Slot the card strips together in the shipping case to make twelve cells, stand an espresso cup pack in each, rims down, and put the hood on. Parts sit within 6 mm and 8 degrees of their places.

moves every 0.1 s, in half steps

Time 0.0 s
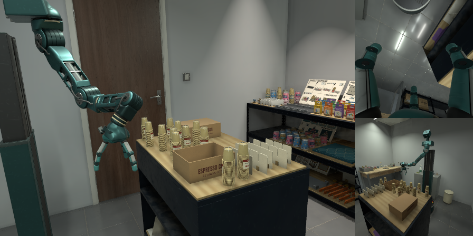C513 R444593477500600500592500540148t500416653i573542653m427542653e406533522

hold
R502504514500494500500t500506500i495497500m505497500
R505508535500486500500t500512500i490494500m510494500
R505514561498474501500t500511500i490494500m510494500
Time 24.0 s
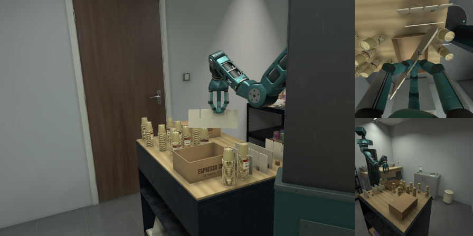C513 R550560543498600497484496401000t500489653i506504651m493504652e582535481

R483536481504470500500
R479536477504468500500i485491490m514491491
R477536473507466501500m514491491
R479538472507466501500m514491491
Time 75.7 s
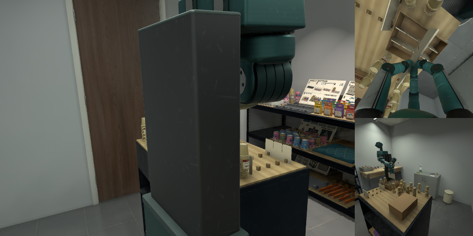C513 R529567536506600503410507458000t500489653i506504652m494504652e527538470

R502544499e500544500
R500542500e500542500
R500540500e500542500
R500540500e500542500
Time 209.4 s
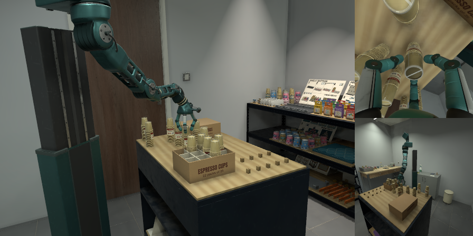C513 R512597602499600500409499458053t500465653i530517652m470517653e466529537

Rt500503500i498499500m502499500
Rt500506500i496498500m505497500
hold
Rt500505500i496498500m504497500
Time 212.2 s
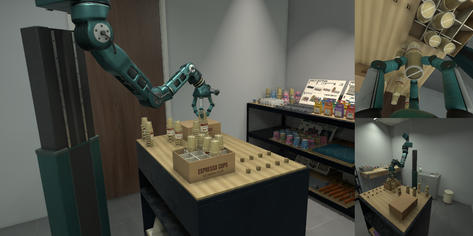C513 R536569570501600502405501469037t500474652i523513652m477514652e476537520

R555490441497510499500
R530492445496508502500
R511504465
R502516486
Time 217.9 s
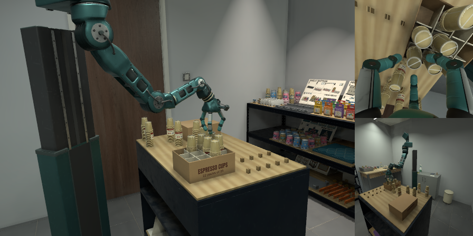C513 R544587559500600500403500475061t500461653i534519652m467519653e477541513

R498468501
R498484501
hold
hold
hold
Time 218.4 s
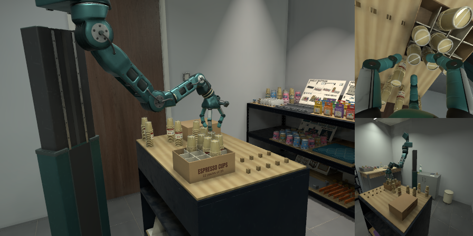C513 R544582559500600500403500475061t500461653i534520652m466519653e477540514

B500500497
B500500488
B500500475
R501500497 B500500461
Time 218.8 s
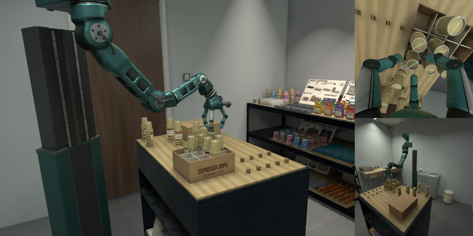C513 R547582554500600500402500479061t500461653i534520652m466519653e478540512

R502500495 B500500448
B500500438
B500500430
B500500425
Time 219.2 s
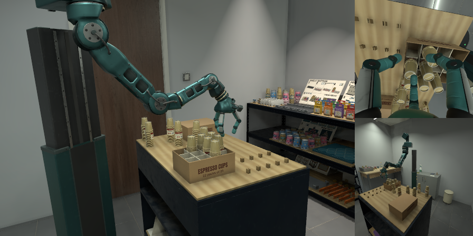C513 R557582528500600500400500497061t500461653i534520652m466519653e482540501

R499500498 B500500421
B500500420
B500500422
B500500426
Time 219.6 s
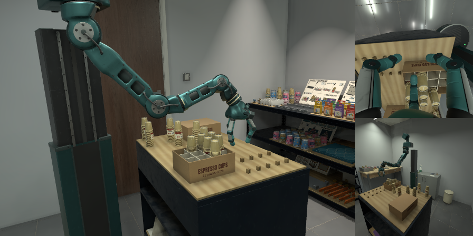C513 R563582495500600501402500520061t500461653i534520652m466519653e483540485

B500500433
B500500441
R501500502 B500500453
B500500465
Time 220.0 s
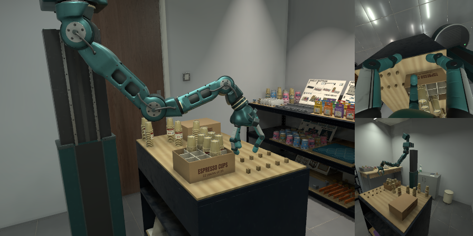C513 R562582472500600501406499535061t500461653i534520652m466519653e482540474

R502498504 B500500478
B499500491
R500500504 B494500499
B485500501
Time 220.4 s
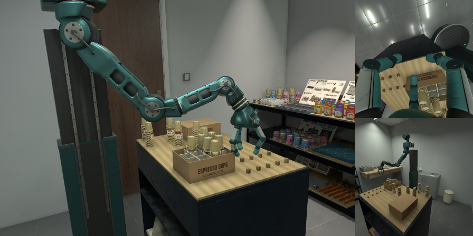C513 R562582469500600501407499538061t500461653i534520652m466519653e481540472

B474500501
B464500500
B455500500
B447500500
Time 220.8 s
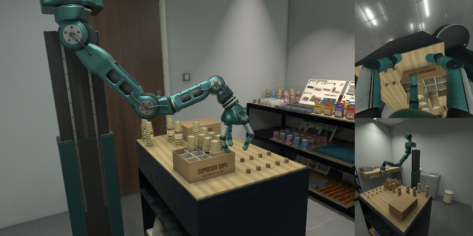C513 R554582483500600501407499538061t500461653i534520652m466519653e475540484

B440500500
B434500500
B431500500
B429500500
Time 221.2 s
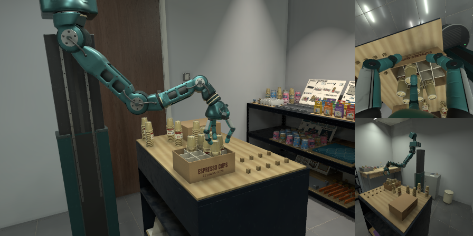C513 R541582508500600501407500538061t500461653i534520652m466519653e462540508

B429500500
B430500500
B433500500
B437500500
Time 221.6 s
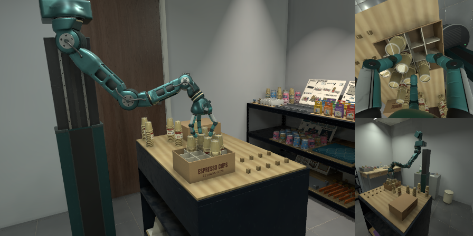C513 R527582533500600500407500538061t500461653i534520652m466519653e449540533

R501500497 B443500500
B450500500
B459500500
B469500500
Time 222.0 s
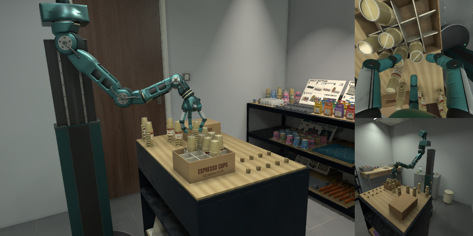C513 R519582549500600500407500538061t500461653i534520652m466519653e439540552

B479500500
B489500501
B497500507
B501500521
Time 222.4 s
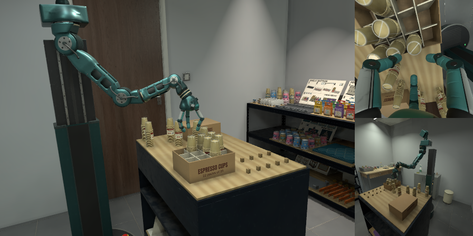C513 R517582556500600500407500537061t500461653i534520652m466519653e436540558

R502502499 B501500540
B500500556
R499498507 B500500565
R499498507 B500500565
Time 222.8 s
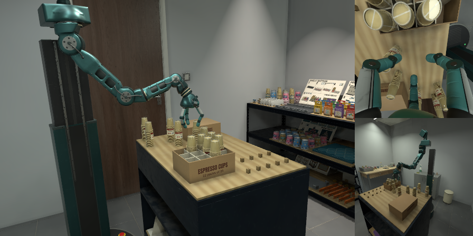C513 R517582579500600500402500521061t500461653i534520652m466519653e438540567

B500500560
B500500548
B500500531
R500500496
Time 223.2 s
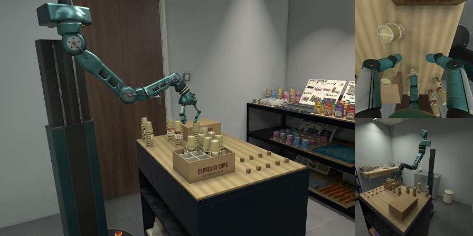C513 R515582597500600500400500509061t500461653i534520652m466519653e438540577

R500500496
hold
hold
hold
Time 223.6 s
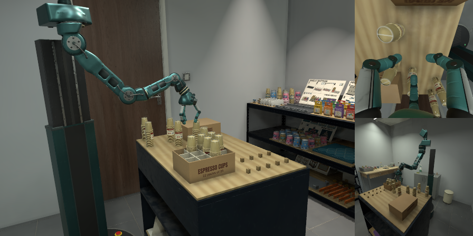C513 R516582596500600500400500509061t500461653i534520652m466519653e438540576

hold
hold
R481500513500496500500
R459498527500494500500
R432498543500490500500
